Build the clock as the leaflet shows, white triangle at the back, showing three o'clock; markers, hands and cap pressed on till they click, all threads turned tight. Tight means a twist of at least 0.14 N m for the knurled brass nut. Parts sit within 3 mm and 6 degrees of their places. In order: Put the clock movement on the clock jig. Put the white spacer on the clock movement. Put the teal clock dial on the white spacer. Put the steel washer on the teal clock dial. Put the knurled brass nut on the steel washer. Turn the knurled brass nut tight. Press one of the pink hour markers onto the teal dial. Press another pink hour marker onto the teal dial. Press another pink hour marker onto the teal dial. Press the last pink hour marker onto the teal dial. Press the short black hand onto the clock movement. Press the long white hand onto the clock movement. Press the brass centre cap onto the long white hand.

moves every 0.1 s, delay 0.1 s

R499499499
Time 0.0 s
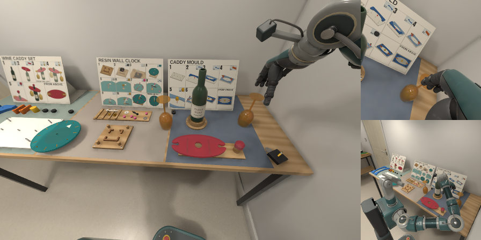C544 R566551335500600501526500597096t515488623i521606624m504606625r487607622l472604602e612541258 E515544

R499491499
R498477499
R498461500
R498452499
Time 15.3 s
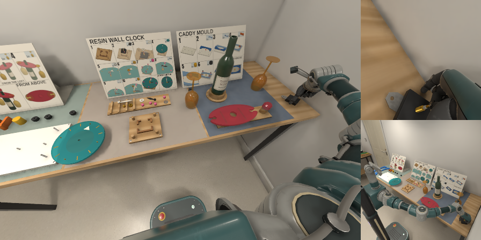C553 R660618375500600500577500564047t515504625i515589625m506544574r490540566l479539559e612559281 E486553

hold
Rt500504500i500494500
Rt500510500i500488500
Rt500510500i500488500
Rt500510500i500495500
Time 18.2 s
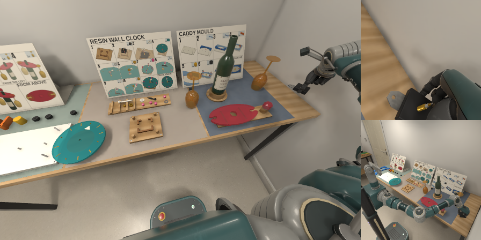C553 R653597372500600500576500564034t515512624i515578625m506545563r490543556l478542551e615554274 E486553

B478551499
B476555499
B476554499
B479548500
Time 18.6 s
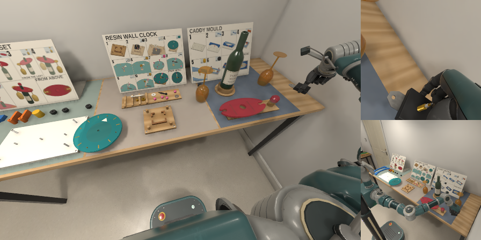C553 R653596372500600500576500564034t515512624i515578625m506545563r490543556l478542551e614554273 E486553

B484538500
B490524499
hold
hold
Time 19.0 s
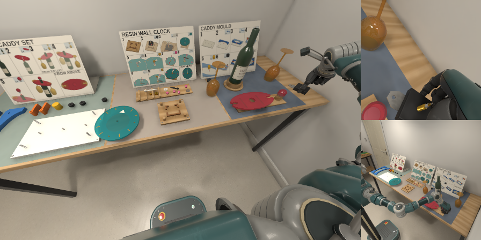C553 R654596373500600500576499564034t515512624i515578625m506545563r490543556l478542551e617554276 E486553

hold
hold
hold
hold
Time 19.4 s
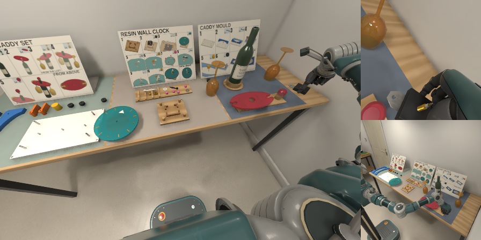C553 R654597372500600500577500564034t515512624i515578625m506545563r490543556l478542551e615554274 E486553

hold
hold
hold
hold
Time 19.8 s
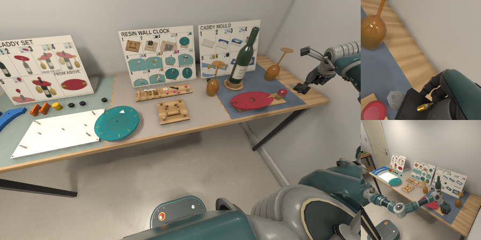C553 R654596372500600500577500564034t515512624i515578625m506545563r490543556l478542551e616554275 E486553

R497484498
R492473497500501500500
R475478492500506500500
R458493486500512500500
